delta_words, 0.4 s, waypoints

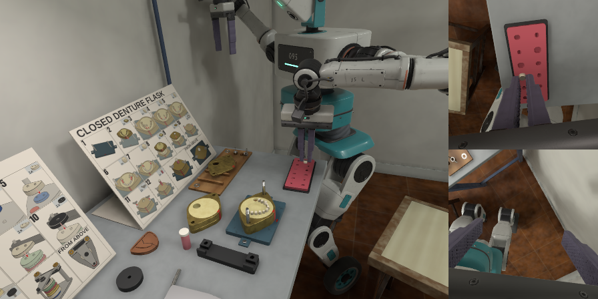R -11 161 1182, 0 100 0, -41 0 91, 128. L 204 421 721, 7 98 19, -93 0 36, 10. Base. Camera 497, -4 46 89, 100 9 0

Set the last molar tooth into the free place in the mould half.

R right 0 L left 49 up 73 near 38 ccw 23 close 10 B500500500
